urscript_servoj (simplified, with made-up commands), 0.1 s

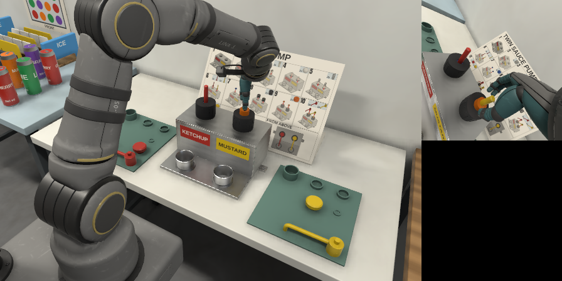R joints -2 19 -20 97 45 44 -68, 547 -51 198, 0 0 -100, 91 42 0, 37, tips 13 14 104, 20 64 106, 6 64 106. Torso joints 534. Base. Camera -136 -322 616, 70 38 -60, 49 -87 2
servoj([-0.0270, 0.3400, -0.3476, 1.6885, 0.7916, 0.7668, -1.1916])
rq_move(136)
set_thumb([0.013, 0.014, 0.104])
set_index([0.020, 0.064, 0.106])
set_middle([0.006, 0.064, 0.106])
set_torso([0.534])
set_base([0.000, 0.000, 0.0000])

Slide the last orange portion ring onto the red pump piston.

servoj([-0.1355, 0.2296, -0.4006, 1.6767, 0.6132, 0.7719, -0.8983])
rq_move(135)
set_thumb([0.013, 0.015, 0.104])
set_index([0.020, 0.065, 0.106])
set_middle([0.005, 0.064, 0.105])
